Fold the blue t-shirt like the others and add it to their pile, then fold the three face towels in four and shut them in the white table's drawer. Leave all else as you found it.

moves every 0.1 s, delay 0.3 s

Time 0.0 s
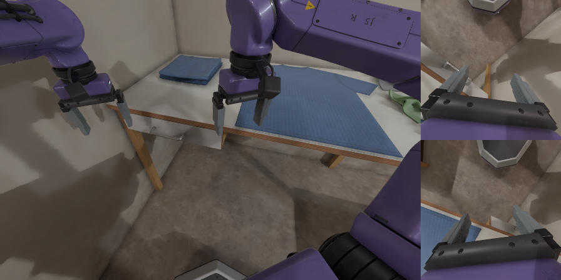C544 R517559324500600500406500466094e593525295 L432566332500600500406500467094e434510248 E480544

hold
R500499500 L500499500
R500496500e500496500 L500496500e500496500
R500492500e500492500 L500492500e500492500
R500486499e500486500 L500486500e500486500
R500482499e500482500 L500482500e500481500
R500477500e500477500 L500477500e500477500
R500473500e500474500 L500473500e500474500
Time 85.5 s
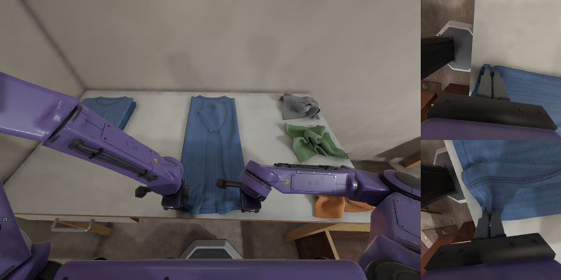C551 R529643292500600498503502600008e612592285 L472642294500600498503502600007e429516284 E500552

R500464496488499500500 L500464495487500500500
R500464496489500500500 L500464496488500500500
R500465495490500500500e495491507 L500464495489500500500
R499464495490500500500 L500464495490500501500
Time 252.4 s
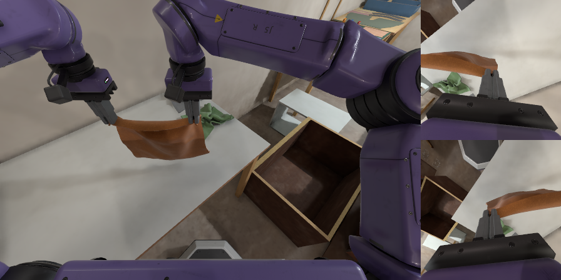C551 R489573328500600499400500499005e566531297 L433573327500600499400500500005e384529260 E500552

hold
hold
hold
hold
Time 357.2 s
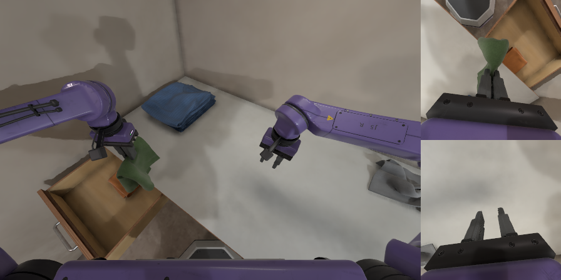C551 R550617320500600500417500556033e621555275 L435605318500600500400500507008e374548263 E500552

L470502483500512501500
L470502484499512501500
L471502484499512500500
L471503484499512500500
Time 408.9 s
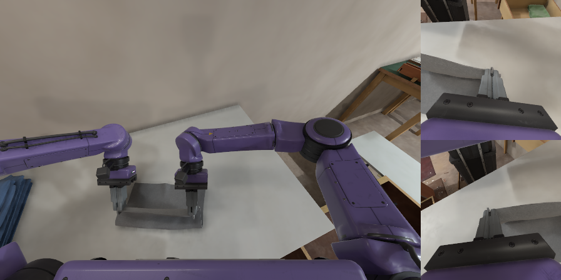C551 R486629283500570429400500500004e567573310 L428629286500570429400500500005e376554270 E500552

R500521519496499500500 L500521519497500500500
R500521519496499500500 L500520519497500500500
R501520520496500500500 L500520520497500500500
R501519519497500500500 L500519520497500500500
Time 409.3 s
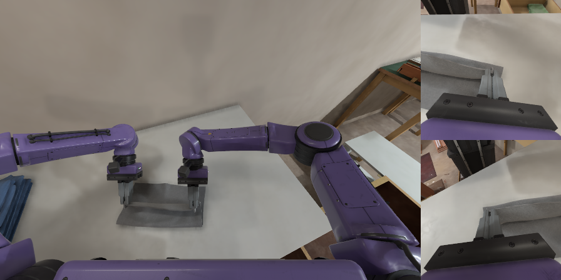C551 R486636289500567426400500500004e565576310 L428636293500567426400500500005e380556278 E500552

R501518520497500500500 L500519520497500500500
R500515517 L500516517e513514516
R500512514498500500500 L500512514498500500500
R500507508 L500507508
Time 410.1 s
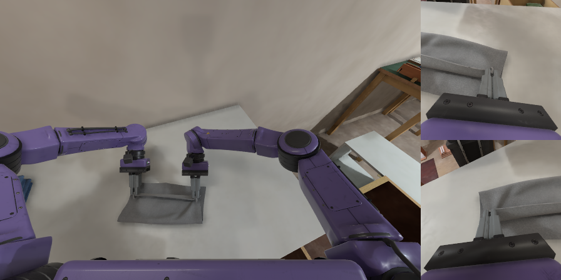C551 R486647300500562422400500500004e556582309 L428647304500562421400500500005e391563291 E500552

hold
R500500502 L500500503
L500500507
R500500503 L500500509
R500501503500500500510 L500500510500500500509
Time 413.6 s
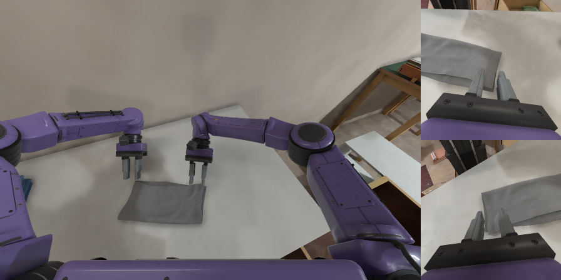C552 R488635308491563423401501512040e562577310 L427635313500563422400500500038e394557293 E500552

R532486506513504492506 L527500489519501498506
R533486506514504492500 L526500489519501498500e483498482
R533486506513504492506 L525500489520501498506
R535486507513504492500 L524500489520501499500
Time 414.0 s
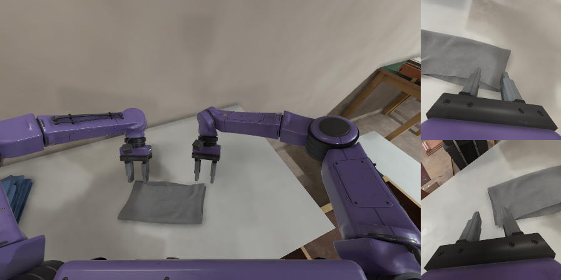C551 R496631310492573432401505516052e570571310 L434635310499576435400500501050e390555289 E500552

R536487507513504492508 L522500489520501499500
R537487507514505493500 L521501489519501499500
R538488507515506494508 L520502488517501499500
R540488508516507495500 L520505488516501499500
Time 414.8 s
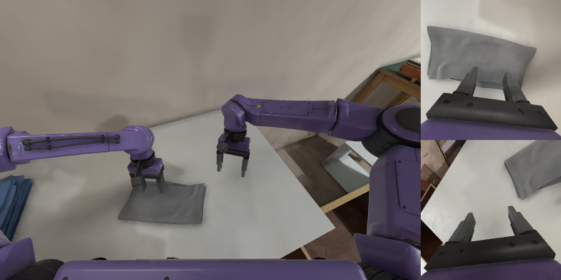C551 R520623315498592460406512532083e593556301 L449637303500596473400501504056e382553279 E500552

R543491508517509496500 L510515491514500499500
R541493507516510497500 L507518493511500499500
R539494506516510498503 L505520495508500499500
R532496504513509499500 L503519497505500500500
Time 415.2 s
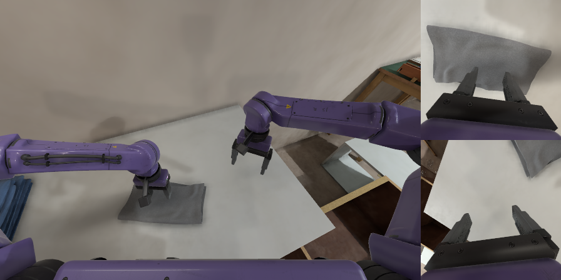C551 R534619318499598479410508543091e606552291 L455641299500599489400500504056e382553279 E500552

R525497503511507499500 L501516498504500500500
R515498502 L500510499
R507499501
hold
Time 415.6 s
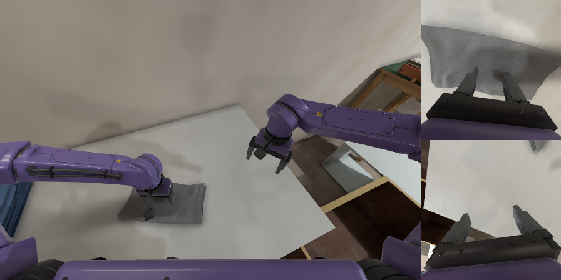C551 R546617320499600496416501554094e617552280 L456647298500600499400500504056e383555281 E500552

hold
L500500500
hold
L500503499
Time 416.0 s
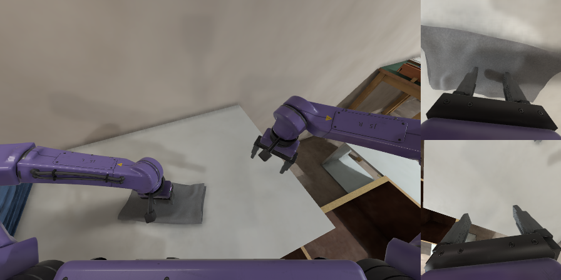C551 R549617320499600500417499556094e620553276 L456649298500600500400500505056e383556282 E500552

L500508500
L500510500
L500509500
L500506500
L500505500
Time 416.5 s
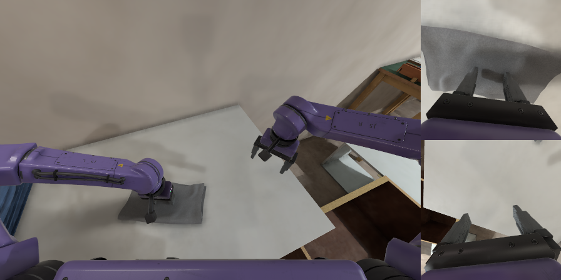C551 R549617320500600500417500556094e620553276 L456650298500600500400500505056e383556282 E500552

L500504500
L500504500
L500504500500500500503
L500503500500500500503
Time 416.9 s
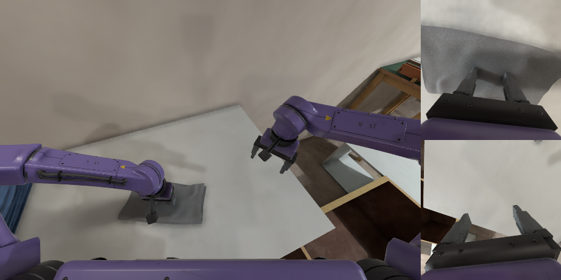C551 R549617320500600500417500556094e620553276 L456653298500600500400500505056e384557283 E500552

L500502500500500500490
L499502500500500500490
L499502500500500500503
L499503500
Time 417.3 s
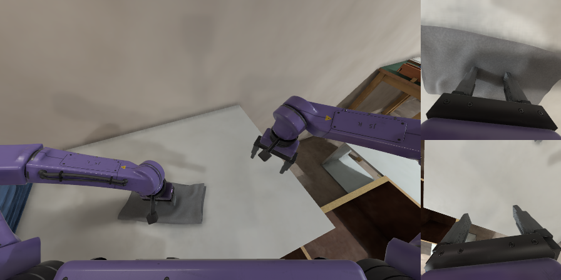C551 R549617320500600500417500556094e620553276 L456653298500600500400500505049e384558284 E500552

L500503500500500500492
hold
L500502500
hold
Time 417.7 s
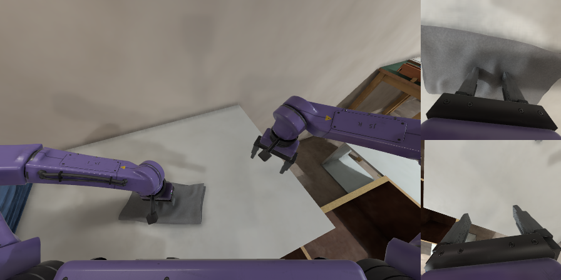C551 R549617320500600500417500556094e620553276 L456653298500600501400500504047e384558284 E500552

L500502500500500500493
hold
L499503500
hold
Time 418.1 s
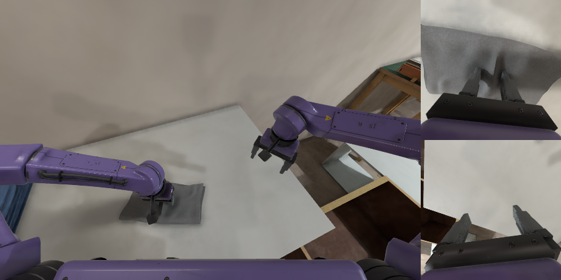C551 R549617320500600500417500556094e620553276 L456653298500600501400500504037e384557284 E500552

L499503500500500500494
L499502500
hold
hold
L500503500499500500493
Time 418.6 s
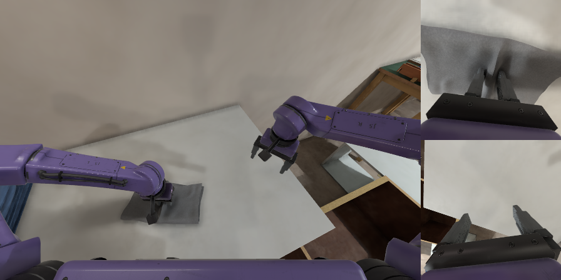C551 R549617320500600500417500556094e620553276 L456653298500600501400500504031e384557284 E500552

hold
hold
hold
L500502500500500500493
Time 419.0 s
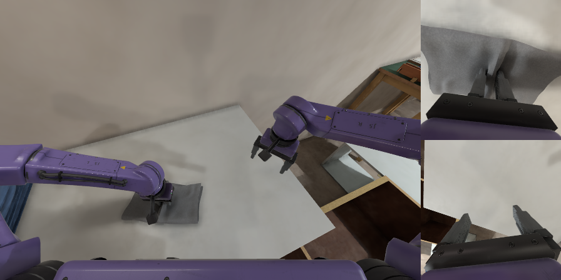C551 R549617320500600500417500556094e620553276 L456653298500600501400500504025e384557284 E500552

hold
L499503500
hold
L499503500500500500493
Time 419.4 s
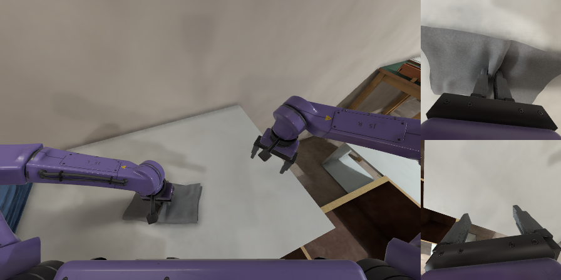C551 R549617320500600500417500556094e620553276 L456653298500600500400500504019e384557284 E500552

hold
L499502500
hold
L500503500500500500493
L500503500500500500493
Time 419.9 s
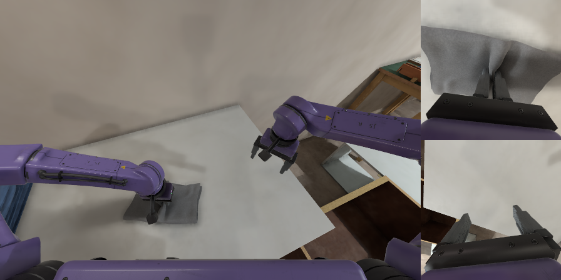C551 R549617320500600500417500556094e620553276 L456653298500600500400500504014e384557284 E500552

hold
hold
L500503500500500500495
hold
L499502500
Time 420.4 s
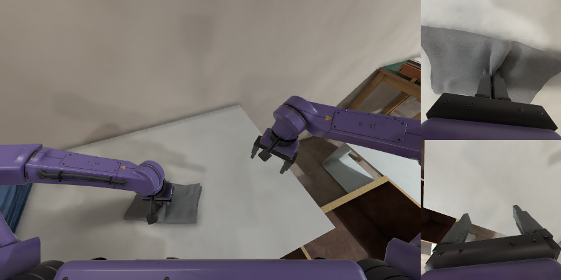C551 R549617320500600500417500556094e620553276 L456653298500600501400500504010e384557284 E500552

hold
L499503500
hold
hold
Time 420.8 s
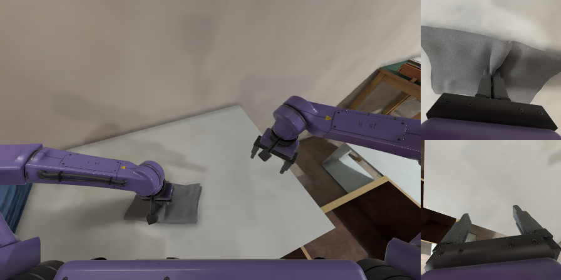C551 R549617320500600500417500556094e620553276 L456653298500600501400500504009e384557284 E500552

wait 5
L500496501
L500490501
L500480502499501500500
L500473503
L500467504499501501500
L499465505e495486488
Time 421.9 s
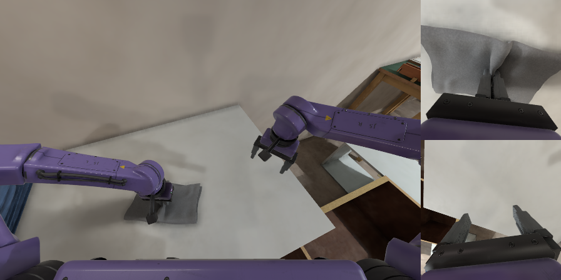C551 R549617320500600500417500556094e620553276 L456652298500600501400500504009e384557283 E500552

L499465506
L498465507500501500500
L498465508
L498465509500502500500
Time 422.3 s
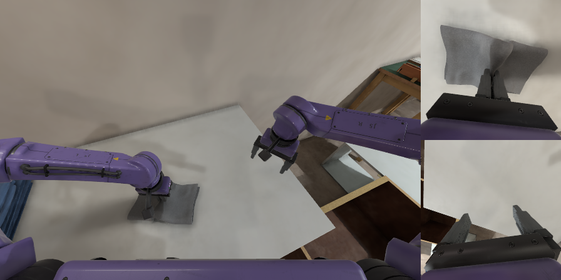C551 R549617320500600500417500556094e620553276 L456642299500600500400500505009e383552280 E500552

L497465510
L497466511499502501500e497491491
L495467512499503501500
L494469513499506500500
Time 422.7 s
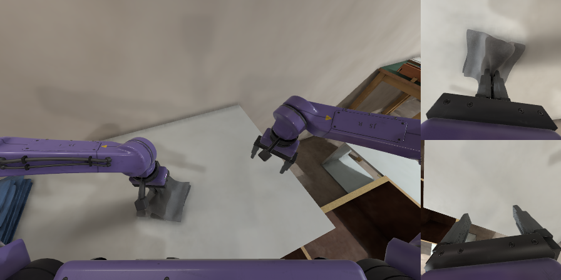C551 R549617320500600500417500556094e620553276 L456630301500600500400500506009e381547275 E500552

L492470514500508500500
L489471515500511500500
L485472516500512500500
L483474516500513500500
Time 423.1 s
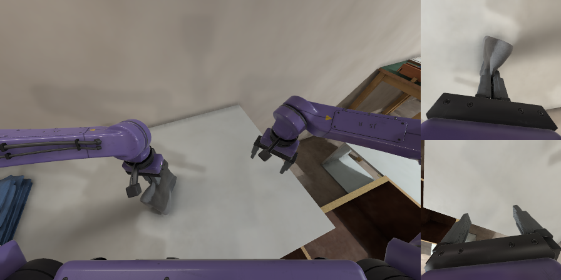C551 R549617320500600500417500556094e620553276 L454619305500600499400500510009e380545272 E500552

L484478515500511500500
L487484512500509501500
L492490507
hold
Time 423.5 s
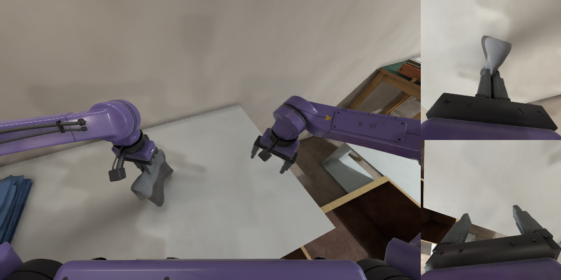C551 R549617320500600500417500556094e620553276 L450609310500600499402500522009e378544268 E500552

hold
L500500500500501500500
hold
hold
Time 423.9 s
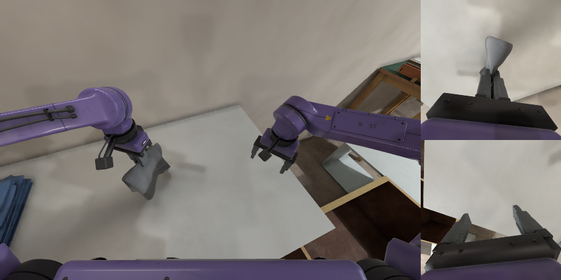C551 R549617320500600500417500556094e620553276 L447605314500600499404500529009e378544267 E500552

L500500500500501500500
hold
hold
hold
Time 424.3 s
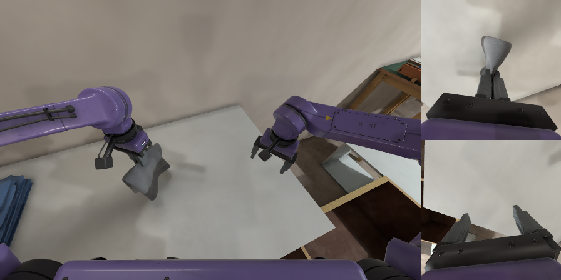C551 R549617320500600500417500556094e620553276 L447605314500600499404500529009e378544267 E500552

hold
hold
hold
hold
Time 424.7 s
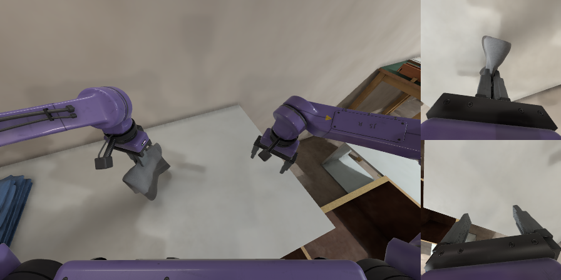C551 R549617320500600500417500556094e620553276 L447605314499600499404500529009e378544267 E500552

hold
hold
hold
hold
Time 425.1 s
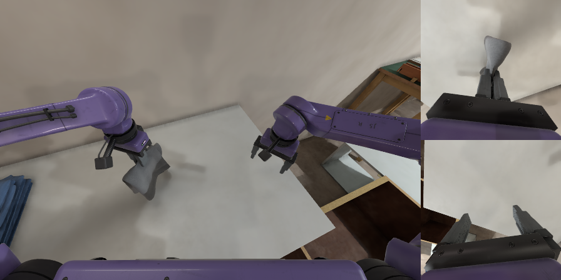C551 R549617320500600500417500556094e620553276 L447605314499600499404500529009e378544267 E500552

hold
hold
hold
hold
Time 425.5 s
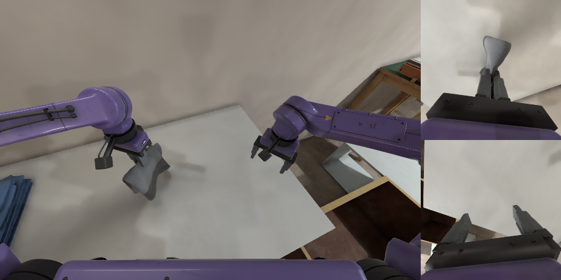C551 R549617320500600500417500556094e620553276 L447605314499600499404500529009e378544267 E500552

hold
hold
hold
hold
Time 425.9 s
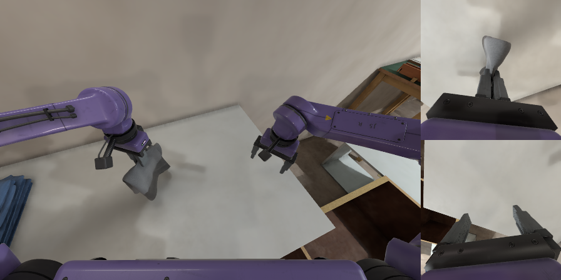C551 R549617320500600500417500556094e620553276 L447605314499600499404500529009e378544267 E500552

B499500503
B498500510
B496500519
B494500528
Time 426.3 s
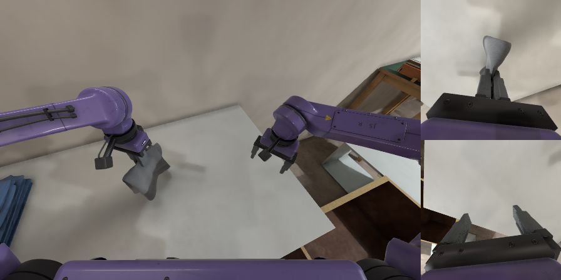C551 R549617320500600500417500556094e620553276 L447605314499600499404500529009e378544267 E500552

L498500499 B492500536
B490500544
R499500500 B488499551
B486499558
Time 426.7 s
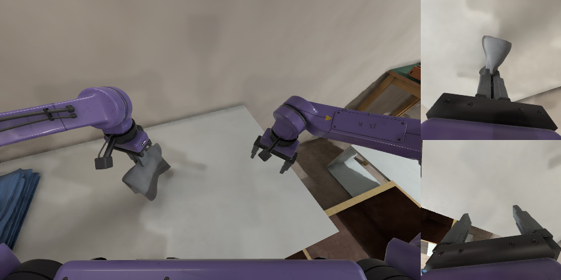C552 R549617320500600500417500556094e620553276 L446605314499600499404500529009e378544266 E500552

B485499564
R499499499 L499499499500499500500 B484499569
B483499575
B482499579
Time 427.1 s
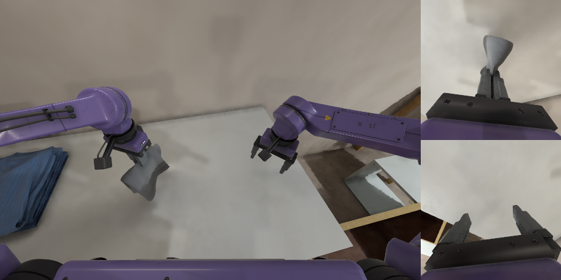C552 R549617320500600500417500556094e620553276 L446605313499600499405500530009e377544266 E500552

L500500499 B481498583
B481498586
R500500500 L500500499500499500500 B480498588
B480498588
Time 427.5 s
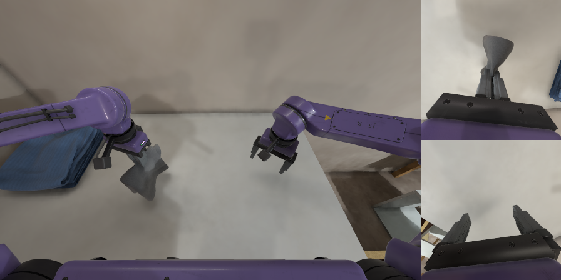C552 R549617320500600500417500556094e620553276 L446605313499600499405500530009e377544266 E500552

B479498589
B480498589
B480498587
B480498586
